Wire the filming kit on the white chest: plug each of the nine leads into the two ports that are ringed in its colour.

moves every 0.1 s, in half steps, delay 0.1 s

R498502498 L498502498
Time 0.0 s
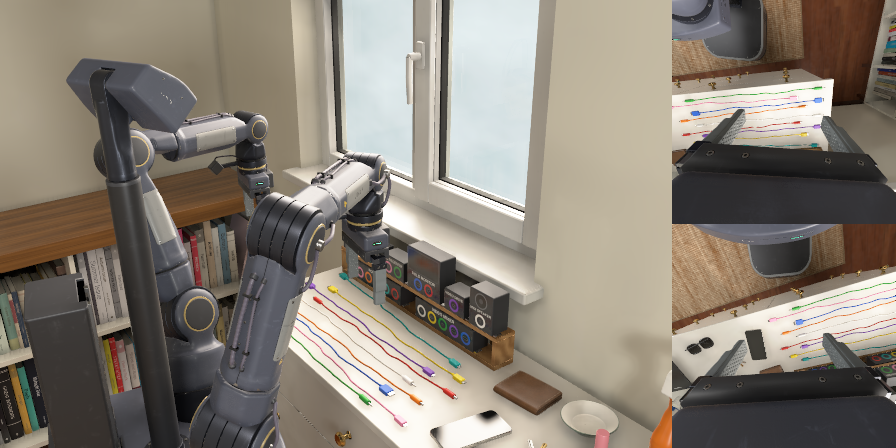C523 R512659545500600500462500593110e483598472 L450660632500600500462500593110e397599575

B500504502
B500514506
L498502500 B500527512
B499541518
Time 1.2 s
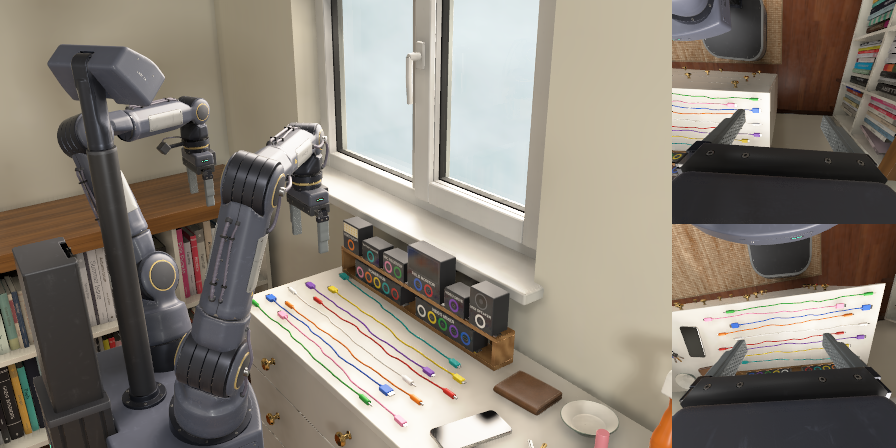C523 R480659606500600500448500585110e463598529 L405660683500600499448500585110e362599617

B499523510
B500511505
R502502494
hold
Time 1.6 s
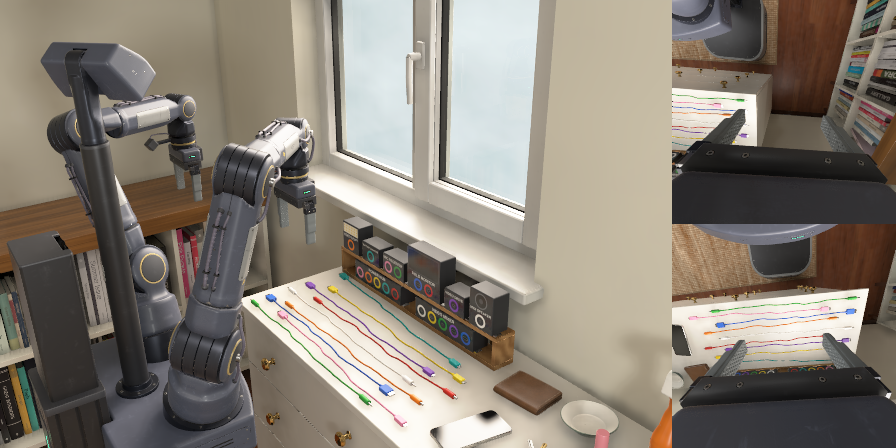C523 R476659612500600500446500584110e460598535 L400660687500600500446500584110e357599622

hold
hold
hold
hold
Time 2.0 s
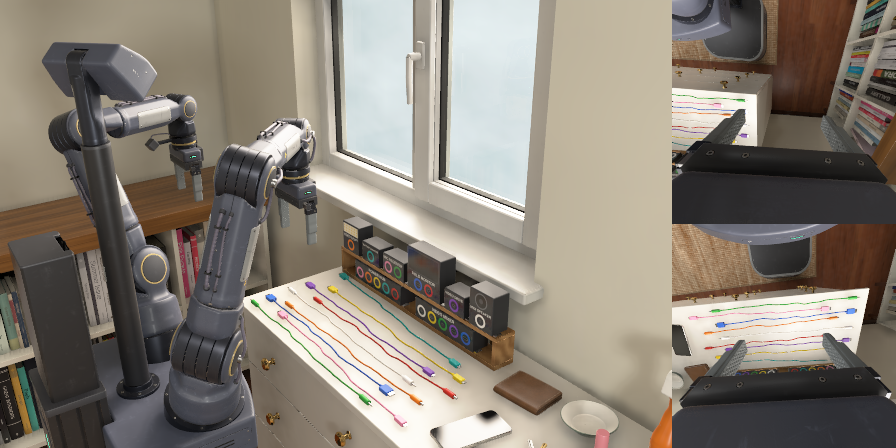C523 R476659612500600500446500584110e461598536 L399660688500600500446500584110e357599622

L500500496
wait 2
R518512497504500496460 L522508493502500496460
R540524498505500490460 L547516487504500494460
R568540496509500485460 L577526479507500490460
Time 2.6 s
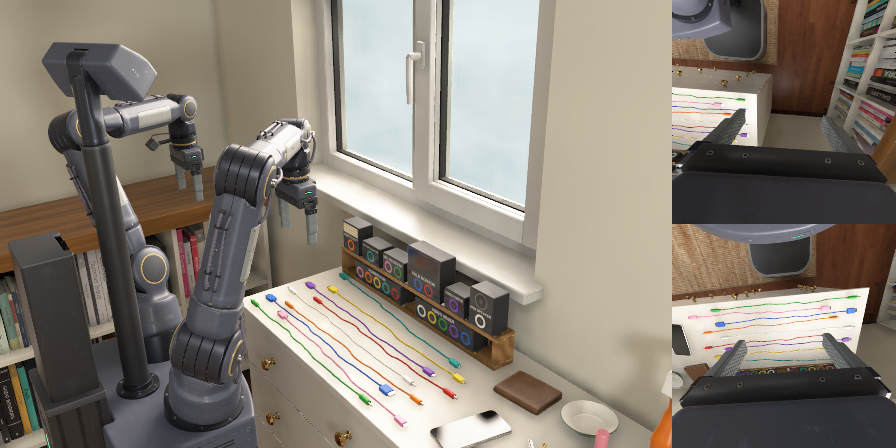C523 R478660612502600501446500584110e461598535 L403661687502600500446501584110e357599622

R586548497513500481500 L597532476509500487460
R594552496517500477460 L605534474509500485460
R598554498516500475460 L609536473509500483460
R596554498515500477460 L607536473511500483460
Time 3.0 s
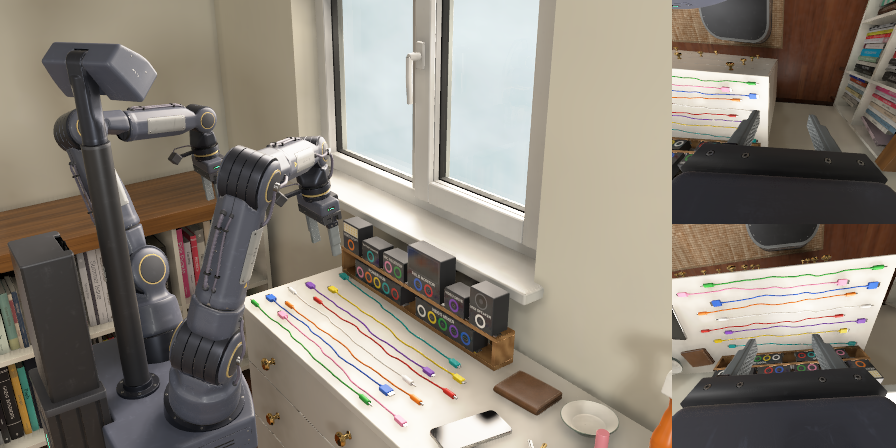C523 R497670612516598510446500584064e463599533 L423667682510599507446500584054e360599627

R596556498515500477460 L609536473511500483469
R596554498515500477473 L609534473509500483500
R598554498516498475500 L610536471509500483500
R594552498516498475500 L609534473511500485500
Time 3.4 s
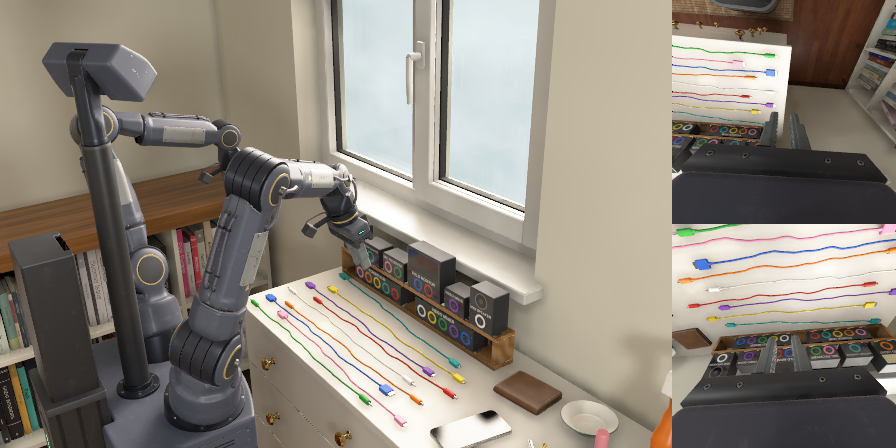C523 R517682612532593520446500584016e468600535 L446674677521597513446500584016e367599636

R588548497515500479500 L607534473511500485500
R570538498511500483500 L609534475509500483500
R548528499507500488500 L611536475509500483500
R520512499 L605534475511500483500
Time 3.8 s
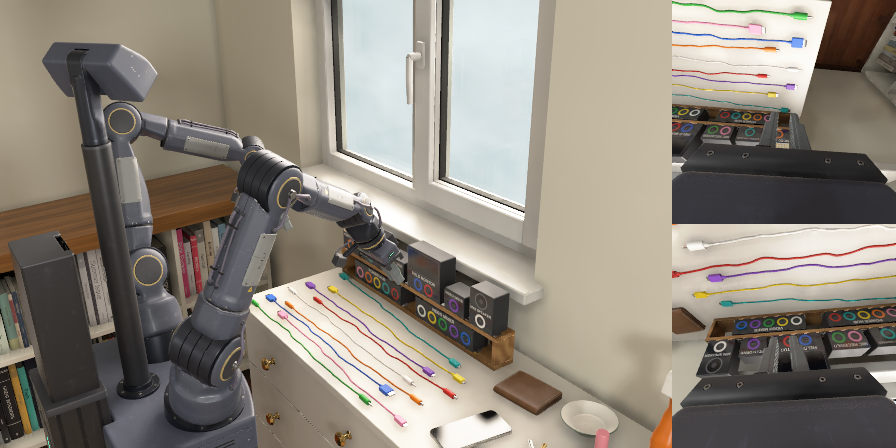C523 R534691612544585529445500584016e472603539 L470682672531593520446500584016e381602645

R504504498 L605532474511500483500
L605532475511500483500
L603532478509500485500
L581526483507500488500
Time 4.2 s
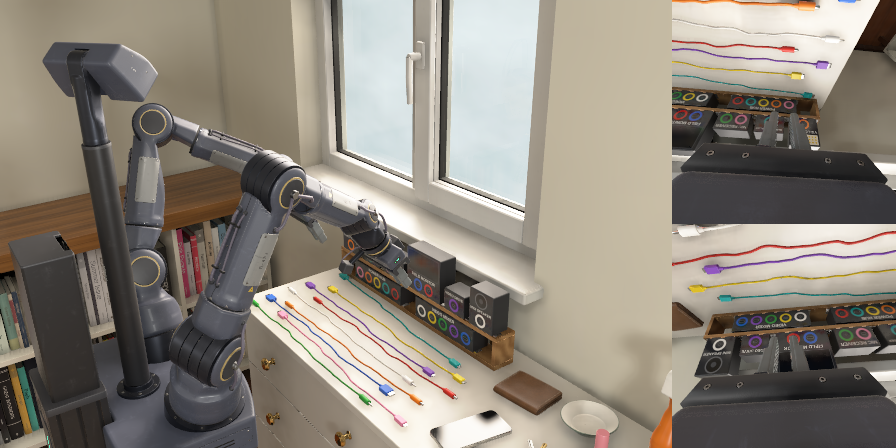C523 R536692612545584529446500584016e472603539 L492689666541587527446500584016e400605649

L553516489505500492500
L526508494504500494500
hold
hold
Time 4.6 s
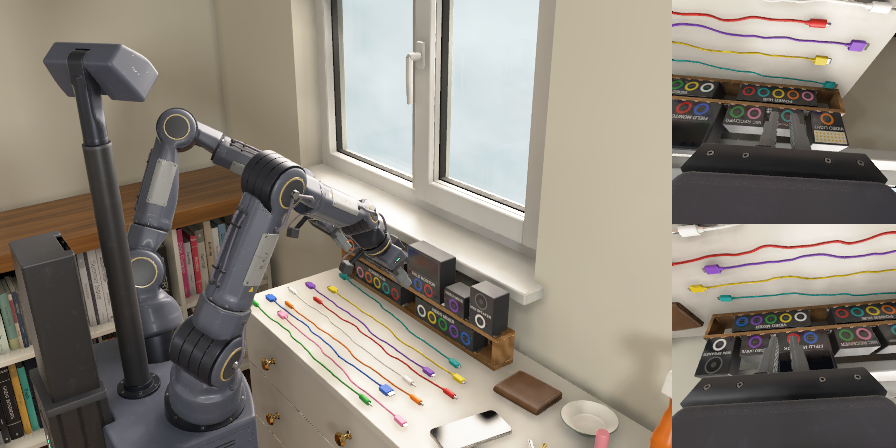C523 R536692612545584529446500584016e472603539 L502692664546584529446501584016e406607649

hold
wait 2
R498502498
L496502500
hold
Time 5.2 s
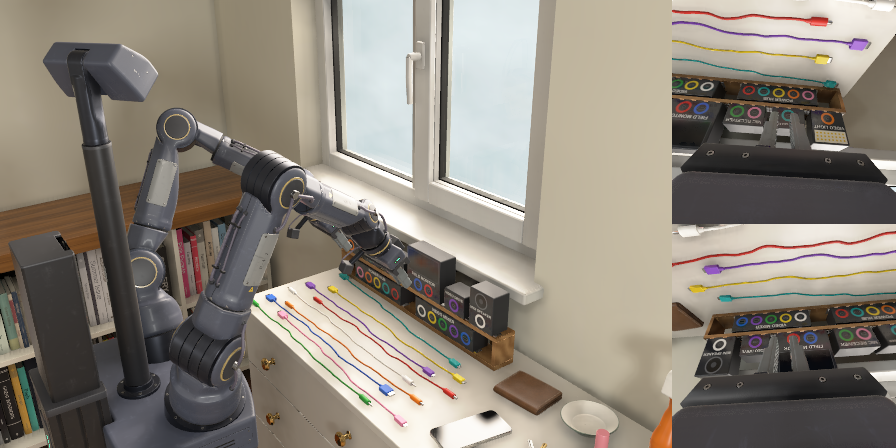C523 R536692612545584529446500584016e472603539 L502692664546584529446501584016e406607649

R498502498
hold
hold
R511514489502500498484 L506518506502500500484
R527528478 L513538517
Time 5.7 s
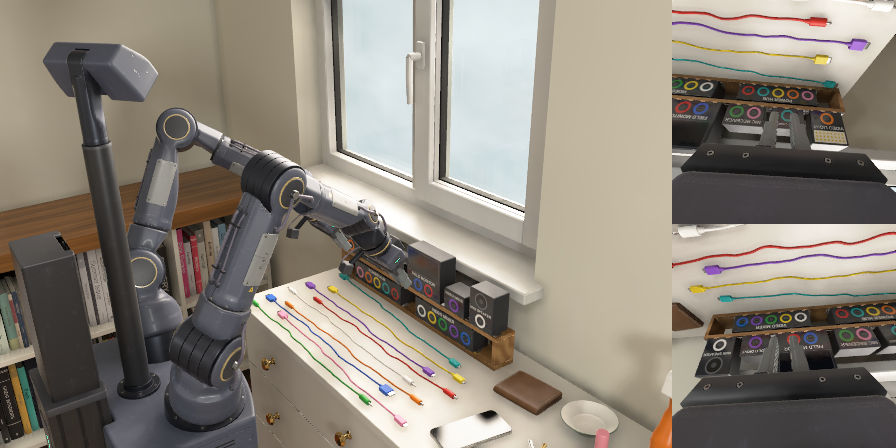C523 R537693611546584530446500584016e472603539 L502693665546584529446500584016e407607649

R546546465500500500500 L524562531
R557556456 L531578540500498500500
R563560452 L535586544
R565562448 L533588546
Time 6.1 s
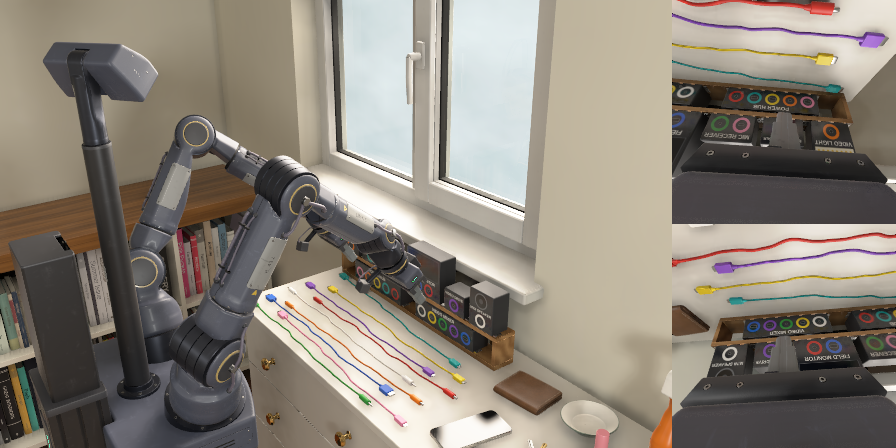C523 R549704603546584530446500584000e480607539 L509708673545584530445500584000e418615653

R565562450 L528580536e548550527
R565564450 L522576529e541546521
R557564456 L513564515
R548562463 L504552506
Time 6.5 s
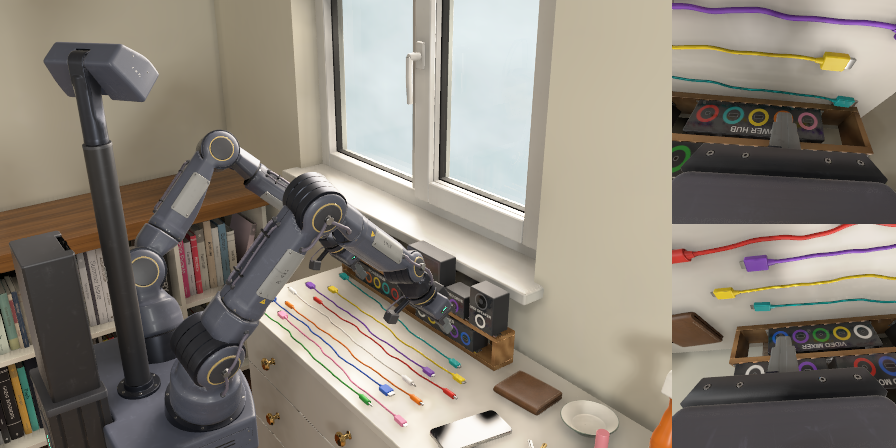C523 R562717593545584530445500584000e492616537 L514724680545584530445500584000e428624657

R529556478 L500540500
R512550493 L498534500
R502542500 L498520500
R498534500 L496508498
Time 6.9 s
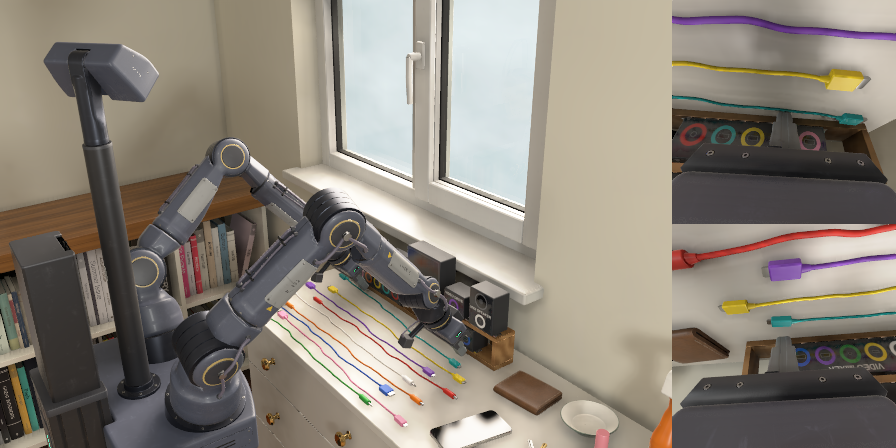C523 R567728590545584530445500584000e498622539 L514731680546584530445500584000e432627655

R496520496 L482502497
R492508497 L466502498
R488500493 L454502505
R486500493 L449502515
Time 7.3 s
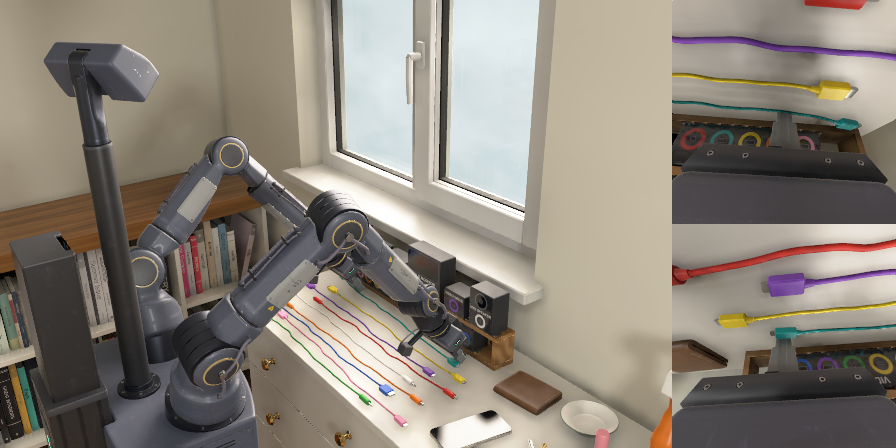C523 R566730589546584530446500584000e498622541 L509731680546584530445500584000e430624654

R488500495 L450502527
R490502497 L452502535
L458504535
L466502528
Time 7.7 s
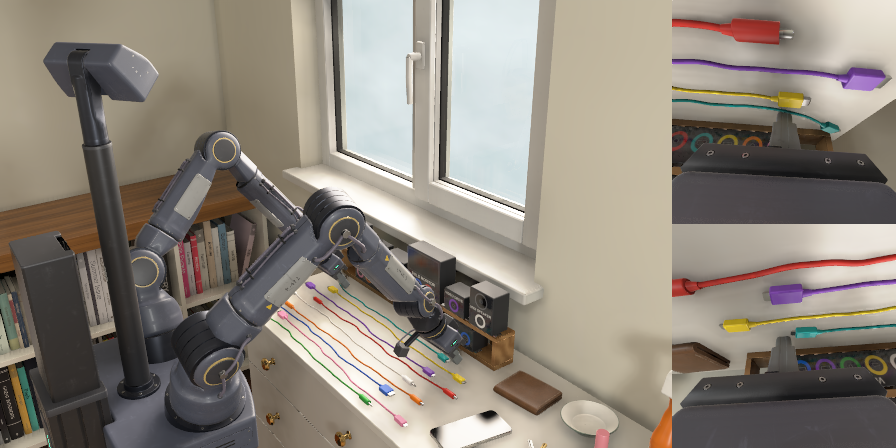C523 R564730588546584530445500584000e497622541 L499731687546584530445500584000e425621656

R498500498 L479502515
hold
hold
hold
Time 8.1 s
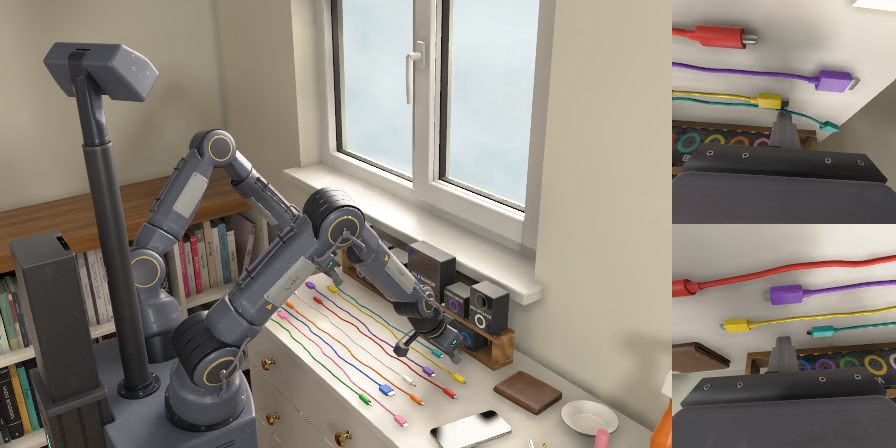C523 R564730588546584530446500584000e497621541 L497731689546584530445500584000e423621657

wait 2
L498504496
hold
L496504496
hold
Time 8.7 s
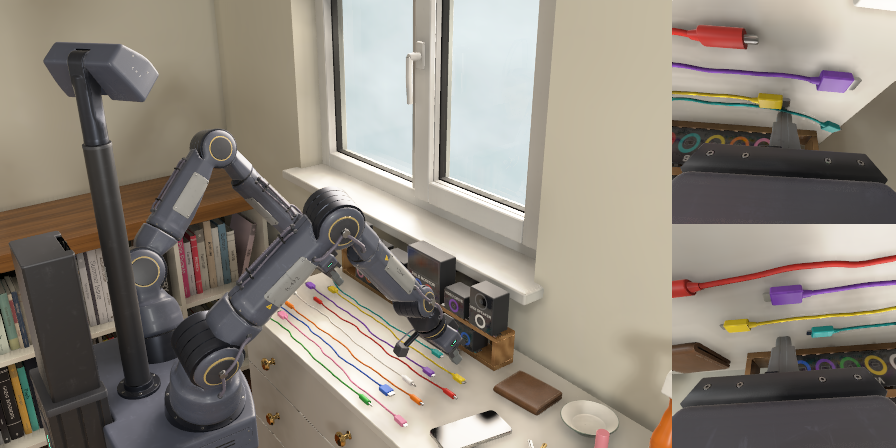C523 R564730588546584530446500584000e497621541 L497731689546584530445500584000e424621657

hold
R498480498 L498482498
R498460498500502500522 L498462496500498500526
R498456494500514498500 L496454496500486500500
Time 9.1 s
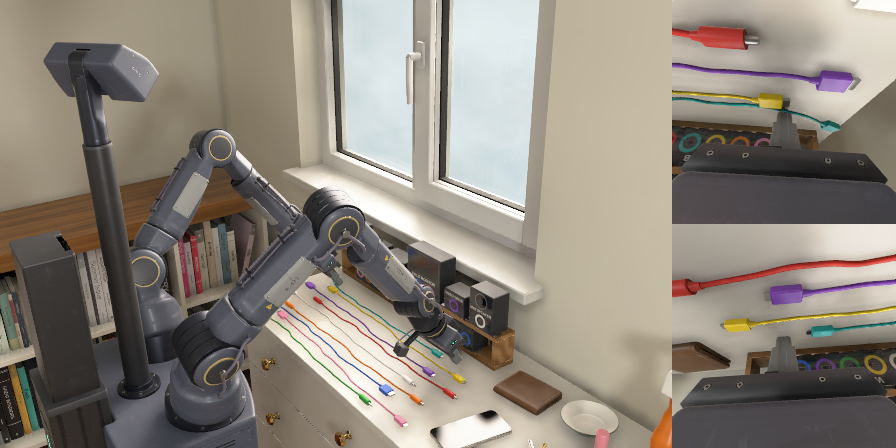C523 R564727588546584529446500584000e496619538 L497728689546584530445500584000e420619658

R498468492500526500500 L496464494500474500500
R501482490500534500500 L498480494500468500500e506484474
R501494484500536500500 L496494494500464500500e518492473
R499500484500536500500 L496502494500462500500
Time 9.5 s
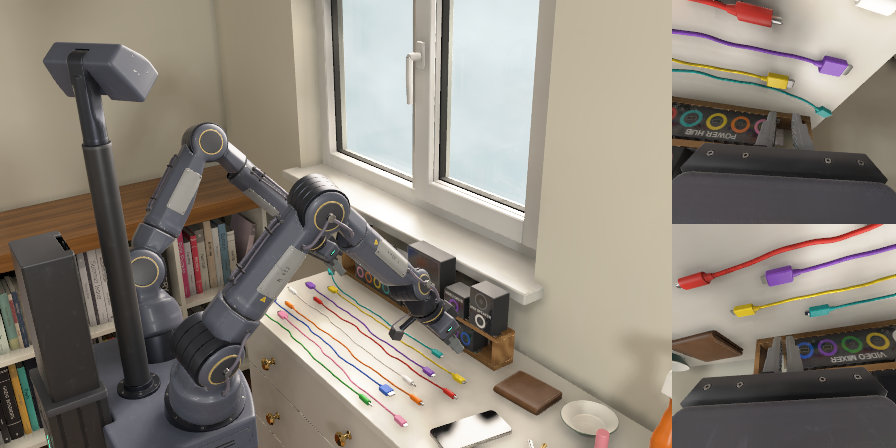C523 R564721586550584520463500593020e488615548 L496721688539584538431500572026e421616653

R499502484500538500500 L496500492500462500500
R501502486500538498500 L494502492500462500500
R499500486500538498500 L494502492500462500500
R497500484500538500500 L496502492502462500500
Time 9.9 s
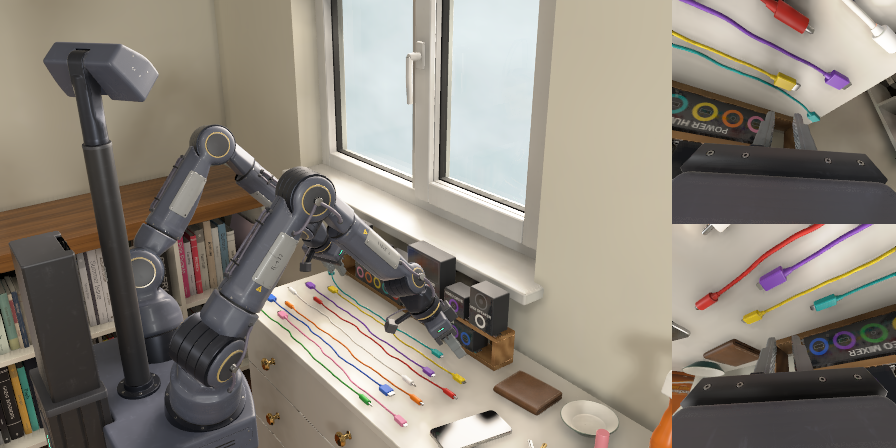C523 R564721583554584506490500599022e482616561 L495721687527584547413500550026e427617647

R497500484500538500500 L494502492502462500500
R499502484500538500500e484510533 L494502492500462500500
R497502484500536500500e488512529 L494502492500464500500
R497502484498536500500e490512527 L495500490500464500500
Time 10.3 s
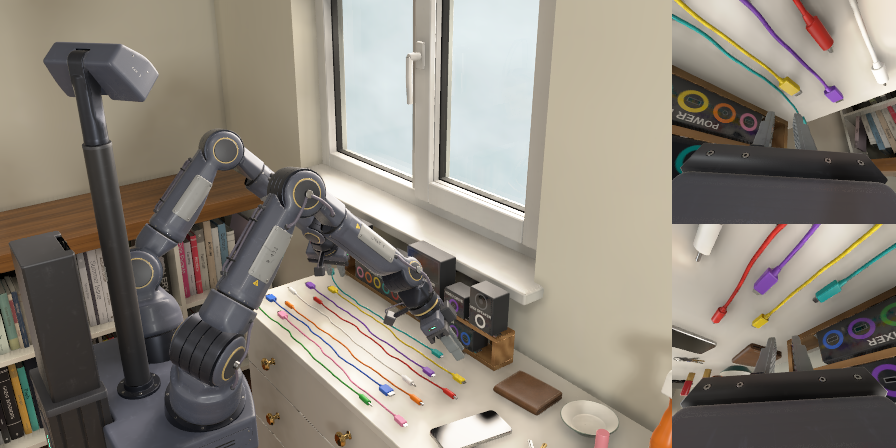C523 R564721580554584491517500598022e478619569 L495721686513584553403500524026e433619643

R495500486498538500500 L493500490500462500500
R495500486500538500500 L493500490500462500500
R495502484500536498500 L493502490500464500500
R497502484500536498500 L493502490500464500500
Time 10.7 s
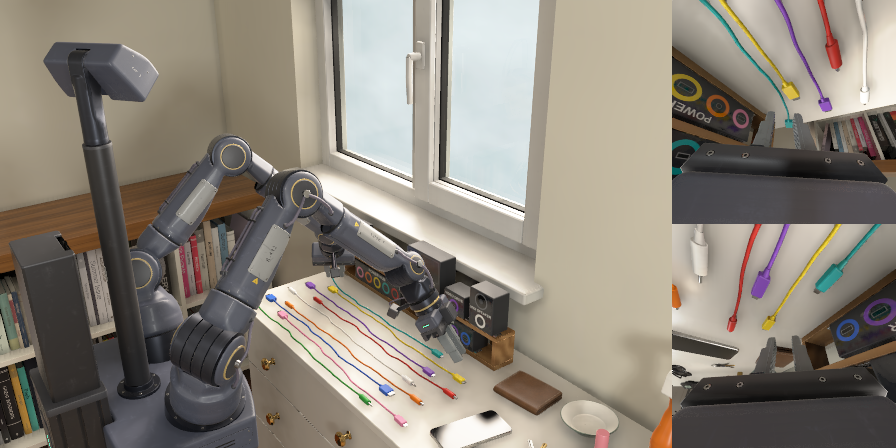C523 R564721578550584478541500591022e477622574 L494721684499584554400500499026e436621641

R495502486500536500500 L493502490500462500500e520518499
R495500484500538500500 L493502488500462500500
R493502484500538500500 L495502488500464500500
R493502486500536500500 L495502488500464500500
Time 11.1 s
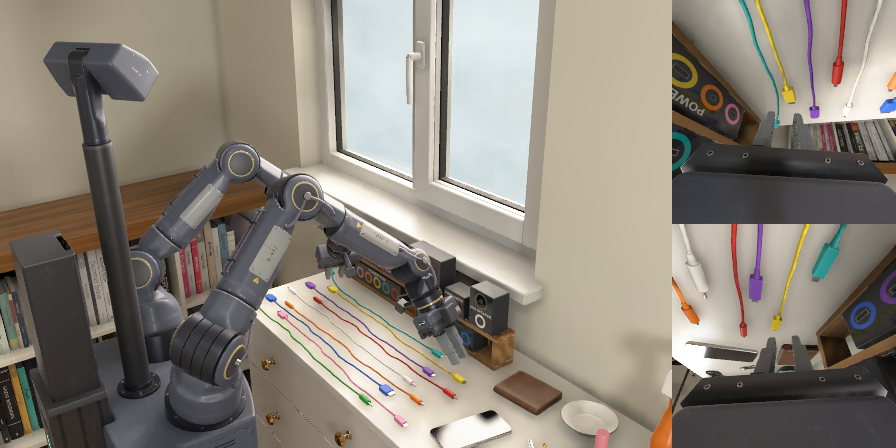C523 R563721574541584464566500575022e478627579 L493721682483584552405500469026e442626639

R495502486500534500500 L495500490500464500500
R495500490500528500500 L493500490500472500500
R496500492500518500500 L496502494500482500500
R498500496500510500500 L498500496502490500500
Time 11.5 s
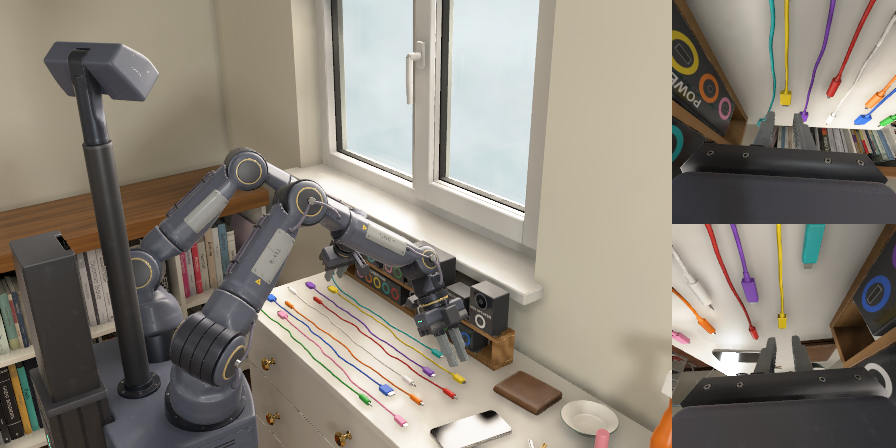C523 R562721572532584455582500558022e480630581 L492721680472584546414499449026e445629639

hold
L498500498500500500500
L498502500
R498504498 L498504500
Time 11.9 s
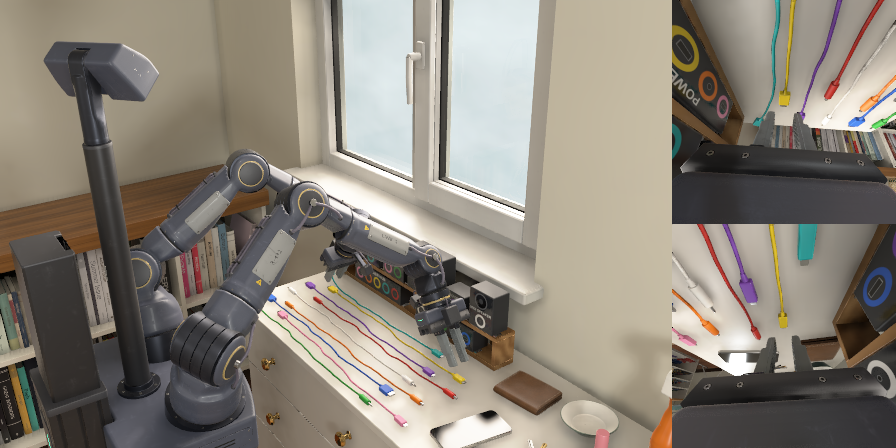C523 R562721572530584454583500555022e480631581 L492721680470584546416500446026e446630638

R498514500 L500516502
R498526500 L500530506
R498534500 L500536506
R498536500500502500500 L500536502
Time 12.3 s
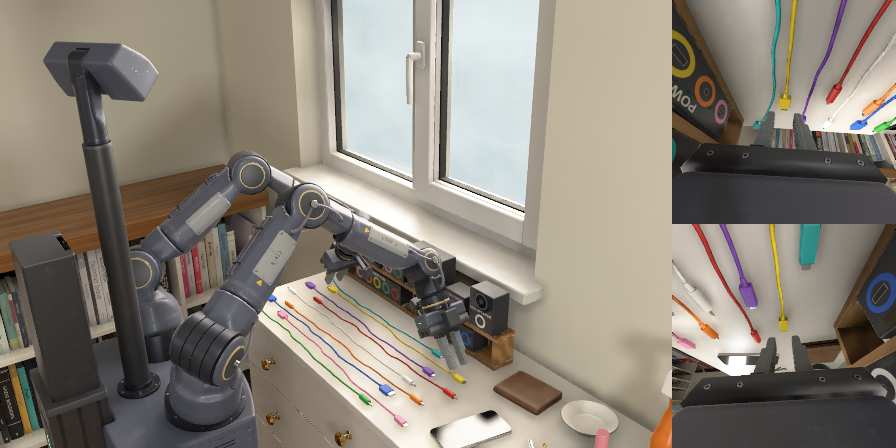C523 R562725572530584454583500555022e481633582 L492725681470584546416499446026e447633639

R498532500 L498532498
R498528502 L498526500
R498518500 L498514500
R498508500
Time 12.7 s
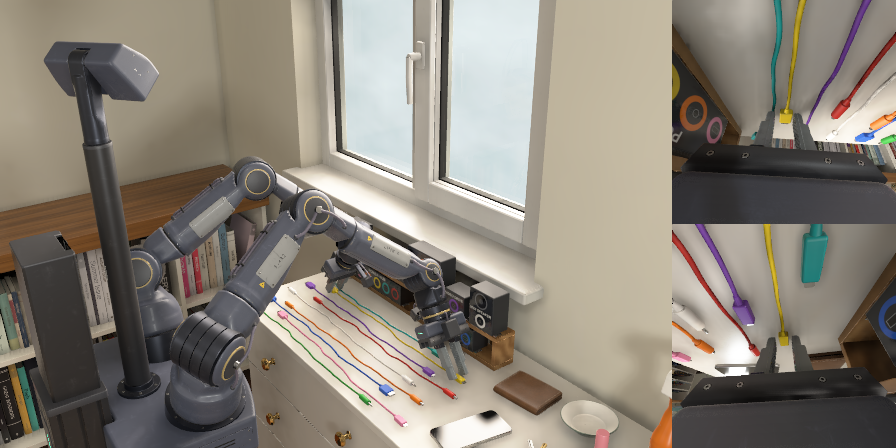C523 R562730572530584454584500555022e482637584 L492730681470584546416500446026e449635639

hold
R500504500500500500478 L498510500498500500474
hold
hold
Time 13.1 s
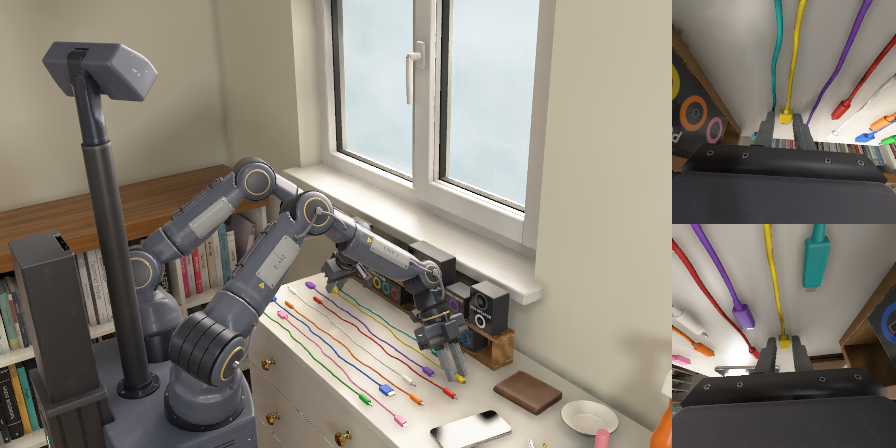C523 R562731572530583454584500555022e483637584 L493730681471584546416501446018e449635639

hold
R498504498
hold
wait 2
R494482500 L494488492
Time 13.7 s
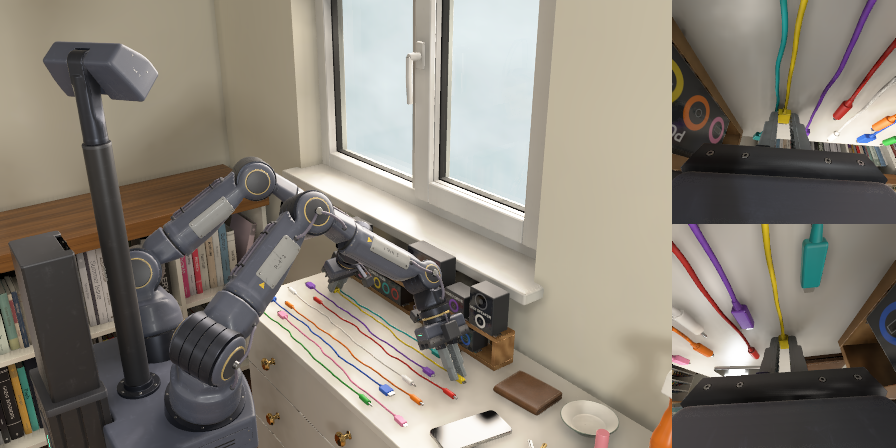C523 R562731572530583454584500555013e483637584 L493730681471584546416501446017e449635639

R488458503500498500500 L493466488498504502500
R483436509500486500500 L497446484500514500500
R477428513500474500500 L501438480500526500500
R475434516500466500500 L501446480500534500500e460450494
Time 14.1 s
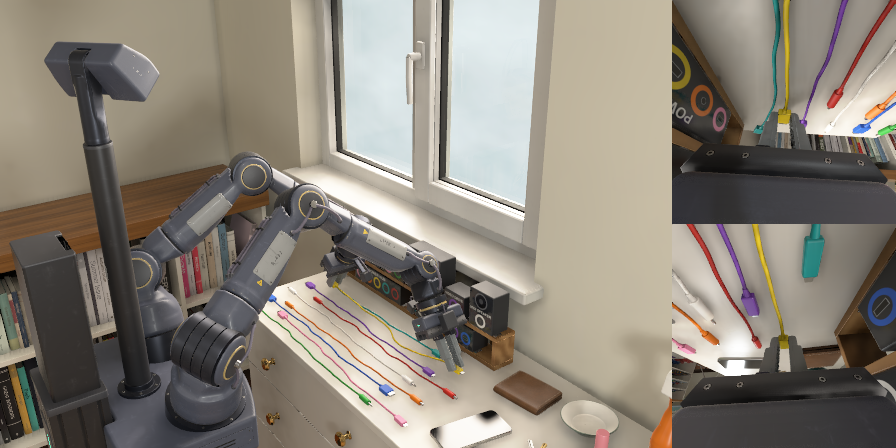C523 R560721574533584456580500560013e476627581 L493722679474584548412500452017e444627637

R477444515500464500500 L503458482500536500500
R477448517500462500500 L503462484500538500500
R477448517500462500500 L503462484500538500500
R477446519500460500500 L503462482500538500500
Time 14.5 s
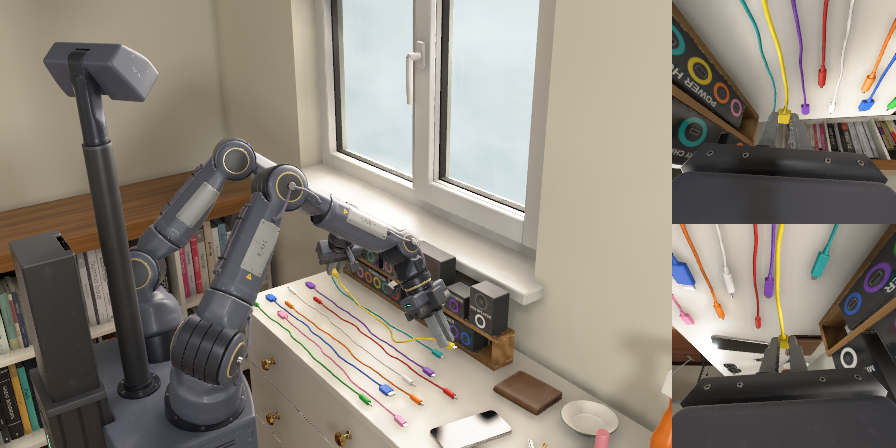C523 R555709577544584467561500580013e467615573 L493713675487584553403499477017e436618636

R477450519500462500500 L501464482500538500500
R475452522500462500500 L503462482500538500500
R475458524500462500500 L503462482500538500500
R476468530500462500500 L503462482500538500500
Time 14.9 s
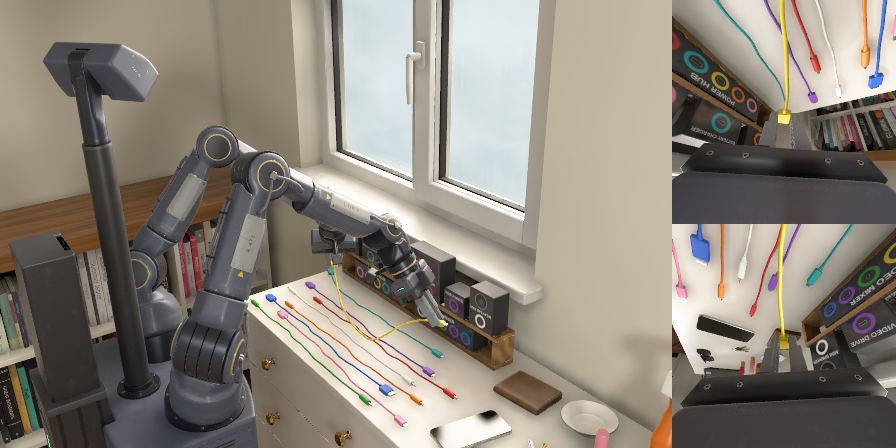C523 R551699581550584479539500592013e462608565 L494705672501584554400499502017e429613636

R474478536500462500500 L503464482500538498500
R473492544500460500500 L505466482500538498500
R471502548500462500500 L507472484500538500500
R469508554500462500500 L513480485500538500500
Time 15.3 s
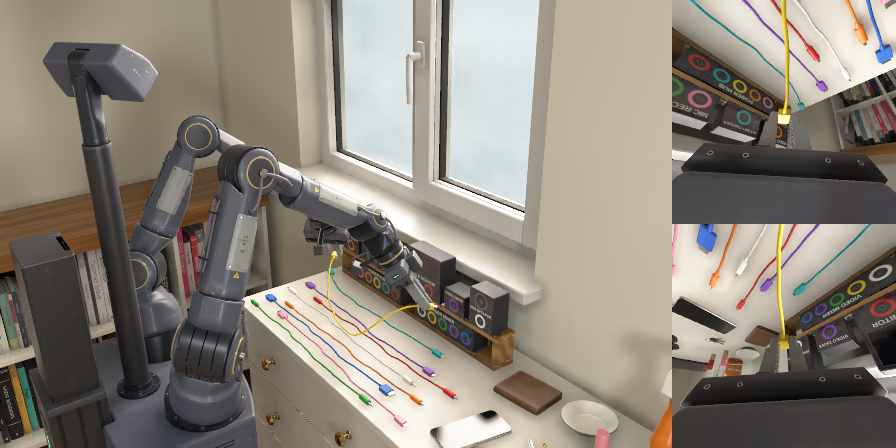C523 R545694590555584496507500600013e458603556 L495696667518584551406500533017e417606637

R471510554500462500500 L519490491500538500500
R477512554500462500500 L528502494500536500500
R481514555502460500500 L534512496500538500500
R493514555502460500500 L536516498500538500500
